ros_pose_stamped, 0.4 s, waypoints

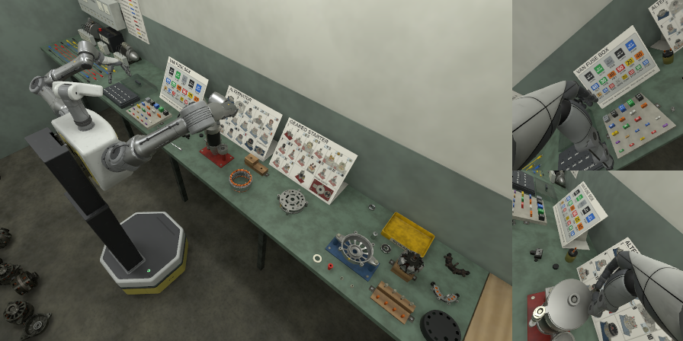R 623 -196 231, 0 0 -100, 72 69 0, 1, tips 18 39 121, 19 62 123, 7 49 68, -12 47 60. L 432 457 305, 0 0 -100, -100 0 0, 104, tips 9 10 133, 25 -112 135, 6 -113 135, -11 -113 131. Base. Camera -165 -1180 1254, 49 43 -76, 68 -74 2
right_pose: {position: {x: 0.6234, y: -0.1963, z: 0.2313}, orientation: {x: -0.392, y: -0.920, z: 0.000, w: 0.002}}
right_gripper: {position: 0.0008}
right_thumb: {thumb_x: 0.0178, thumb_y: 0.0386, thumb_z: 0.1208}
right_index: {index_x: 0.0189, index_y: 0.0619, index_z: 0.1232}
right_middle: {middle_x: 0.0073, middle_y: 0.0491, middle_z: 0.0677}
right_ring: {ring_x: -0.0116, ring_y: 0.0469, ring_z: 0.0601}
left_pose: {position: {x: 0.4318, y: 0.4570, z: 0.3054}, orientation: {x: -0.707, y: 0.707, z: -0.001, w: 0.001}}
left_gripper: {position: 0.1037}
left_thumb: {thumb_x: 0.0088, thumb_y: 0.0099, thumb_z: 0.1331}
left_index: {index_x: 0.0249, index_y: -0.1125, index_z: 0.1348}
left_middle: {middle_x: 0.0065, middle_y: -0.1126, middle_z: 0.1353}
left_ring: {ring_x: -0.0114, ring_y: -0.1133, ring_z: 0.1313}
base: {forward: 0.0000, left: 0.0000, turn_left: 0.000}

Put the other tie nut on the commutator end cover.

right_pose: {position: {x: 0.6238, y: -0.1960, z: 0.2304}, orientation: {x: -0.392, y: -0.920, z: 0.001, w: 0.001}}
right_gripper: {position: 0.0083}
right_thumb: {thumb_x: 0.0166, thumb_y: 0.0334, thumb_z: 0.1212}
right_index: {index_x: 0.0180, index_y: 0.0676, index_z: 0.1235}
right_middle: {middle_x: 0.0073, middle_y: 0.0492, middle_z: 0.0677}
left_pose: {position: {x: 0.4318, y: 0.4571, z: 0.3052}, orientation: {x: -0.707, y: 0.707, z: -0.002, w: 0.000}}
base: {forward: 0.0000, left: 0.0001, turn_left: 0.000}
